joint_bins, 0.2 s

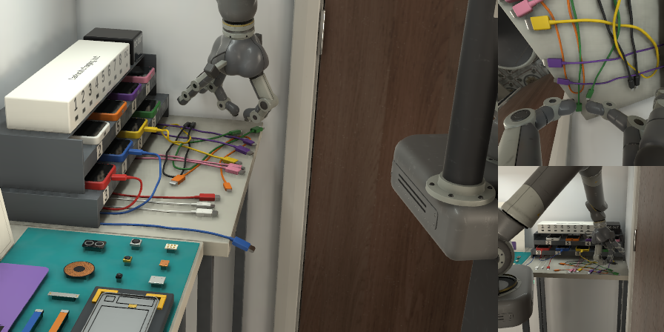R joints -10 40 46 101 -66 67 15, 503 358 899, 16 -9 -98, 71 70 5, 14, tips 0 -20 158, 30 125 157, 0 18 160, -30 125 157. Torso joints 708. Base. Camera -944 607 1415, 90 -17 -39, -17 -99 4

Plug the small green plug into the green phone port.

113 129 120 122 138 151 177 24 128 128 128 128 128 128 128 128 128 128 128 128 128 128 128 128
